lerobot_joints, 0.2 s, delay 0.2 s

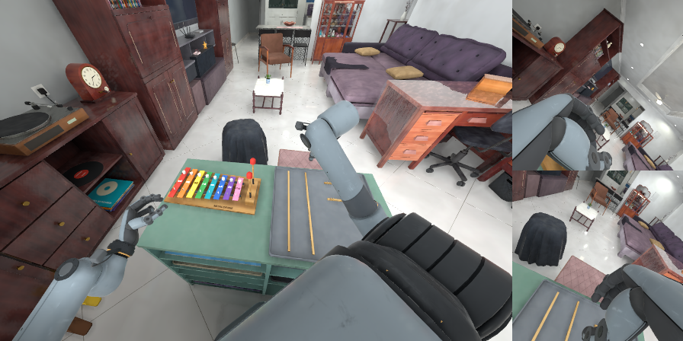R joints -5 36 20 133 17 -106 49, 422 -477 272, 3 5 -100, 64 -77 -1, 36, tips 17 21 123, 26 73 125, 6 73 124, -13 40 67. L joints 5 44 -26 110 138 -10 -10, 547 61 206, 17 -99 0, -98 -17 -8, 26, tips 17 -26 124, 25 -68 124, 6 -68 125, -13 -40 66. Torso joints 705. Base. Head -32 46. Camera 119 -43 681, 59 -37 -72, -53 -85 0
{"right_j1.pos": -5.3, "right_j2.pos": 36.3, "right_j3.pos": 20.3, "right_j4.pos": 132.9, "right_j5.pos": 17.2, "right_j6.pos": -106.1, "right_j7.pos": 48.8, "right_grip.pos": 38, "right_thumb_x.pos": 16.9, "right_thumb_y.pos": 20.6, "right_thumb_z.pos": 123.2, "right_index_x.pos": 25.9, "right_index_y.pos": 73.5, "right_index_z.pos": 124.6, "right_middle_x.pos": 5.6, "right_middle_y.pos": 73.0, "right_middle_z.pos": 124.1, "right_ring_x.pos": -13.1, "right_ring_y.pos": 40.1, "right_ring_z.pos": 66.7, "left_j1.pos": 4.7, "left_j2.pos": 44.0, "left_j3.pos": -25.8, "left_j4.pos": 110.3, "left_j5.pos": 137.6, "left_j6.pos": -9.6, "left_j7.pos": -9.8, "left_grip.pos": 27, "left_thumb_x.pos": 17.1, "left_thumb_y.pos": -25.6, "left_thumb_z.pos": 123.7, "left_index_x.pos": 25.4, "left_index_y.pos": -68.0, "left_index_z.pos": 124.4, "left_middle_x.pos": 5.6, "left_middle_y.pos": -68.2, "left_middle_z.pos": 124.8, "left_ring_x.pos": -13.1, "left_ring_y.pos": -39.9, "left_ring_z.pos": 66.2, "t1.pos": 704.7, "forward.pos": 0.0, "left.pos": 0.0, "turn_left.pos": 0.0, "pan.pos": -31.9, "tilt.pos": 46.0}

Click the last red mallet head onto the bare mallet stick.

{"right_j1.pos": -7.4, "right_j2.pos": 36.8, "right_j3.pos": 28.3, "right_j4.pos": 129.1, "right_j5.pos": 18.3, "right_j6.pos": -105.1, "right_j7.pos": 46.4, "right_grip.pos": 38, "right_thumb_x.pos": 17.1, "right_thumb_y.pos": 20.7, "right_thumb_z.pos": 123.3, "right_index_x.pos": 25.9, "right_index_y.pos": 74.0, "right_index_z.pos": 124.5, "right_middle_x.pos": 5.6, "right_middle_y.pos": 73.0, "right_middle_z.pos": 124.1, "right_ring_x.pos": -13.1, "right_ring_y.pos": 40.1, "right_ring_z.pos": 66.8, "left_j1.pos": 4.6, "left_j2.pos": 43.9, "left_j3.pos": -25.7, "left_j4.pos": 110.2, "left_j5.pos": 137.5, "left_j6.pos": -9.7, "left_j7.pos": -9.9, "left_grip.pos": 27, "left_thumb_x.pos": 17.2, "left_thumb_y.pos": -25.5, "left_thumb_z.pos": 123.7, "left_index_x.pos": 25.7, "left_index_y.pos": -68.0, "left_index_z.pos": 124.4, "left_middle_x.pos": 5.6, "left_middle_y.pos": -68.2, "left_middle_z.pos": 124.8, "left_ring_x.pos": -13.3, "left_ring_y.pos": -40.1, "left_ring_z.pos": 66.0, "t1.pos": 705.4, "forward.pos": 0.0, "left.pos": 0.0, "turn_left.pos": 0.0, "pan.pos": -31.8, "tilt.pos": 46.0}
